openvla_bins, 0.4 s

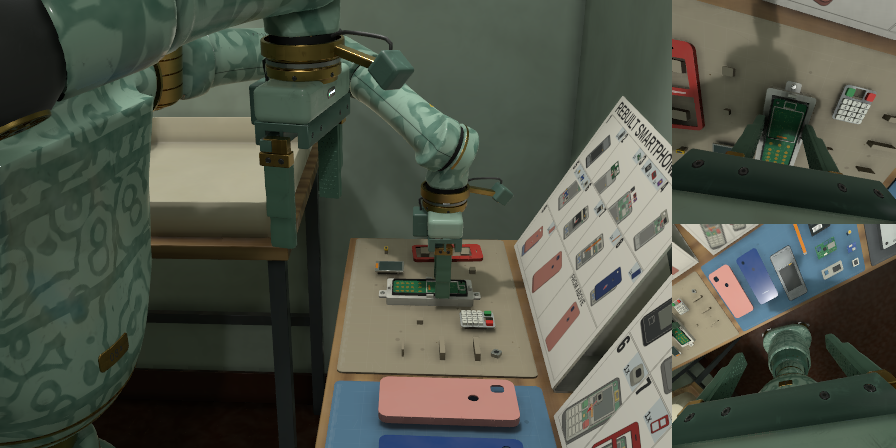R -25 -15 720, 2 92 39, -32 38 -87, 110. L 158 84 1197, 2 91 40, -9 40 -91, 53. Base. Camera 575, -2 -92 -39

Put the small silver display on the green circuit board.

128 128 128 128 128 128 255 128 121 125 128 128 128 122 128 128 128
